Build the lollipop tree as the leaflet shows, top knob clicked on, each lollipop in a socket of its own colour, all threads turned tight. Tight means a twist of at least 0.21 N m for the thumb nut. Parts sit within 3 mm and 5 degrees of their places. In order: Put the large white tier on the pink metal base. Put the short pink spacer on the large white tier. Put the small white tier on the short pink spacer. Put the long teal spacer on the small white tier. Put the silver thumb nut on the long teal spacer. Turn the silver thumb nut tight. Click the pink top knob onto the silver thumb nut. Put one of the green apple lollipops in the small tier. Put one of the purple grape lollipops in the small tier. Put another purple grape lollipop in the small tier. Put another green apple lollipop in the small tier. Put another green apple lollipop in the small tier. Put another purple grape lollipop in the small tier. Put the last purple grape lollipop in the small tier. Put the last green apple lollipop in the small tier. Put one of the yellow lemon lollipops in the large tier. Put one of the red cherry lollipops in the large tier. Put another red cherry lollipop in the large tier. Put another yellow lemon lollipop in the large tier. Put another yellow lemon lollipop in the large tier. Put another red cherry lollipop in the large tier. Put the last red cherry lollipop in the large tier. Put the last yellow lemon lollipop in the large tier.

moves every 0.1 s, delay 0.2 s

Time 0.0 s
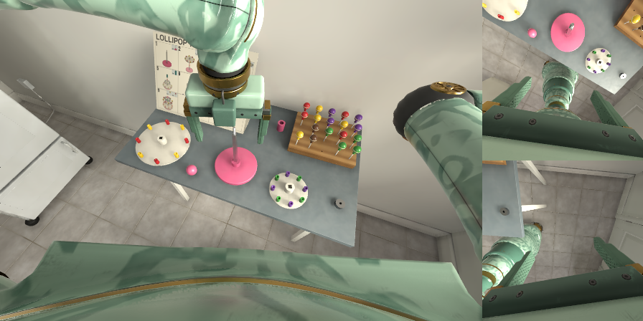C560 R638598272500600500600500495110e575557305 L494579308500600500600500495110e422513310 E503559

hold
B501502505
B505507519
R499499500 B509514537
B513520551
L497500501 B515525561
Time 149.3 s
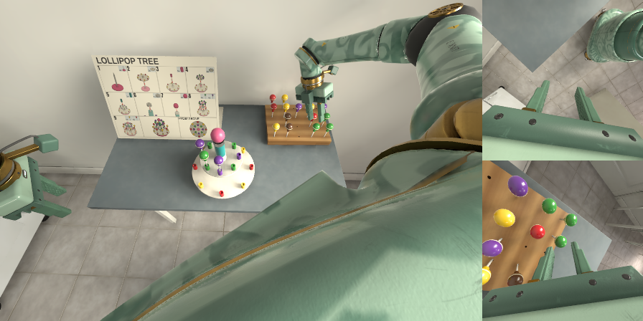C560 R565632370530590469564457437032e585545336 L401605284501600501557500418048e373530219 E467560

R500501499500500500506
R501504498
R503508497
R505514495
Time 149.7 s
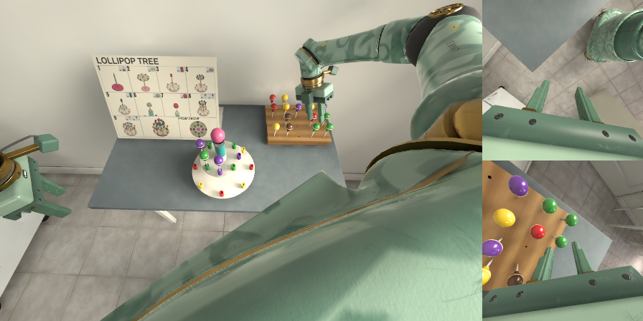C560 R565632370530590469564457437038e585546336 L401605284501600501557500418048e373530219 E467560

R507518494
R506516494
R504511496
R502505498
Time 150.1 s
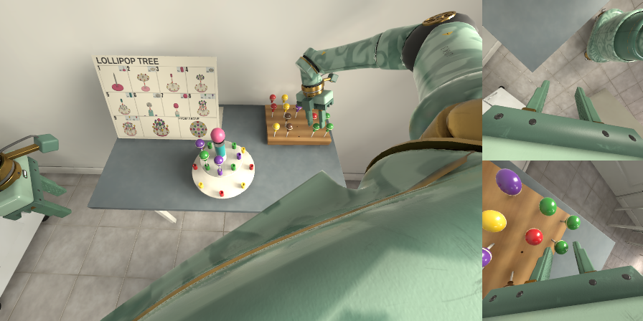C560 R568639368530590469564457436038e585548336 L401605284501600501557500418048e373530219 E467560

hold
hold
hold
R500500499500500499462
hold
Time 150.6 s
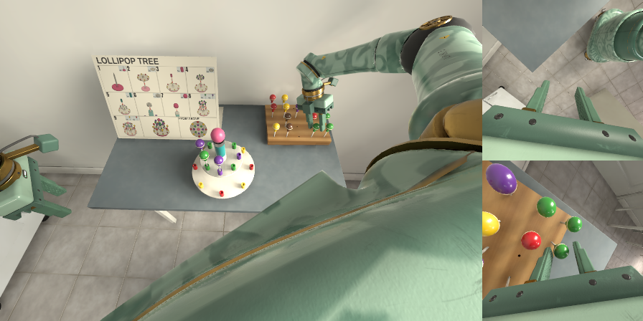C560 R568640367530590469564457436038e585549336 L401605284501600501557500418048e373530219 E467560

hold
hold
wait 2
R500495500
R500487500
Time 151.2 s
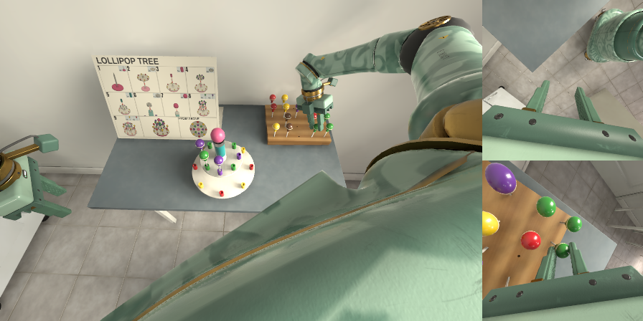C560 R568641367531590469564456436025e585549336 L401605284501600501557500418048e373530219 E467560

R500475500
R500462500
R489456496
R470457490
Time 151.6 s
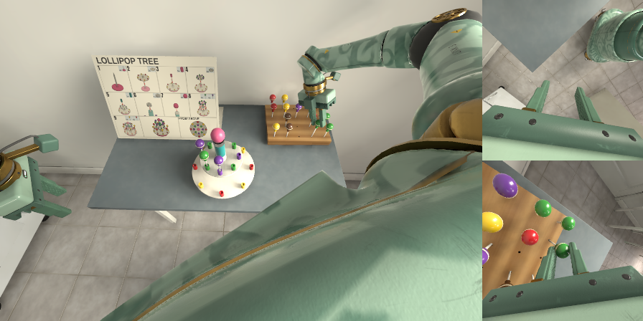C560 R568631368531590470564457436025e589544335 L401605284501600501557500418048e373530219 E467560

R457460486499500500500
R453460486
R453463486
R450468485500500500500
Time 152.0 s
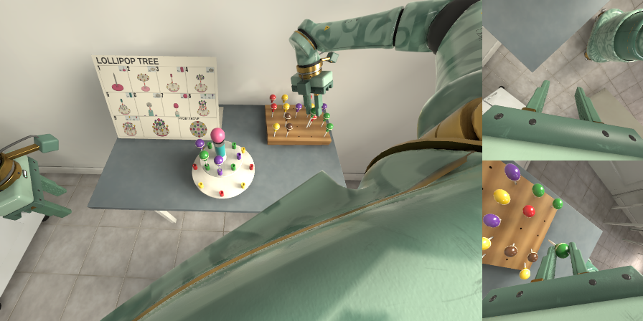C560 R553613363531590470564457437025e588538335 L401605284501600501557500418048e373530219 E467560

R448475484
R445483483
R442490482
R442497483500500500500
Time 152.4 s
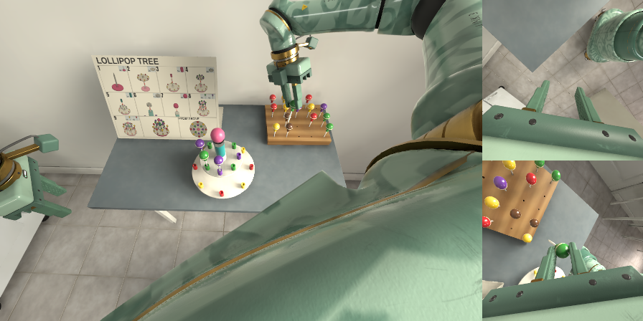C560 R532602356531590470564457437025e577534341 L401605284501600501557500418048e373530219 E467560

R443500483
R443502483
R442504482
R442505483
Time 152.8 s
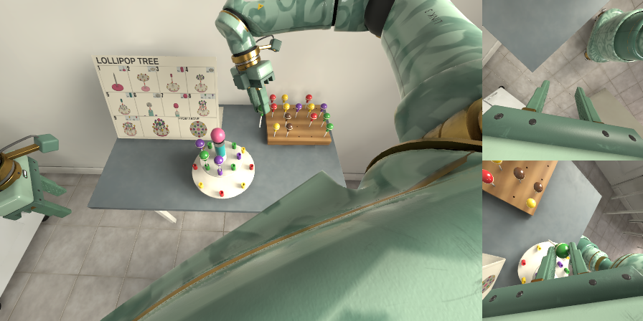C560 R508602348532590470564456437025e558536345 L401605284501600501557500418048e373530219 E467560

R442507482
R443508483501500501500
R451508485
R464506489
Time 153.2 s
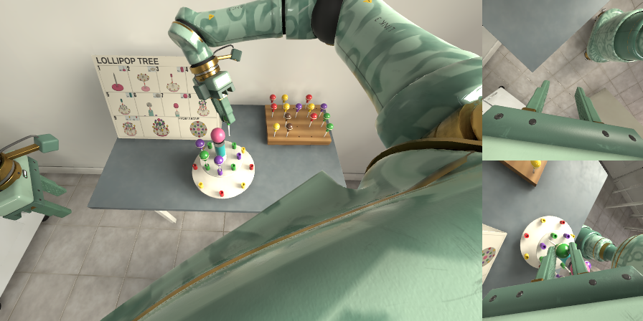C560 R484604341532590469564456437025e536540344 L401605284501600501557500418048e373530219 E467560

R480504494
R492502498
hold
hold
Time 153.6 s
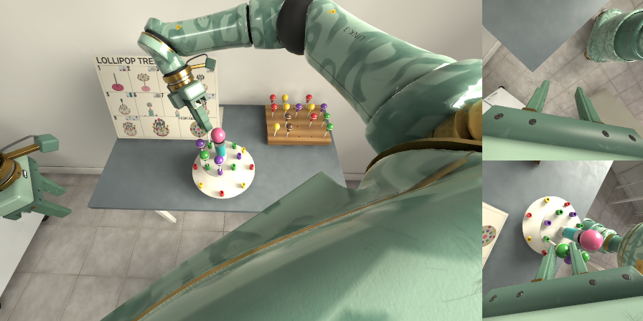C560 R473606338531590470564456437025e526541341 L401605284501600501557500418048e373530219 E467560

hold
R501501500500500499500
R501503500
R500506500500500499500
R500509500
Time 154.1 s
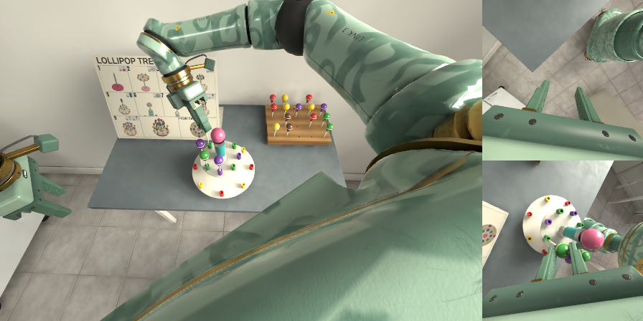C560 R473606338532590470564456437025e525542341 L401605284501600501557500418048e373530219 E467560

R501510499
R502510498501500502500
R502508499
R501505499
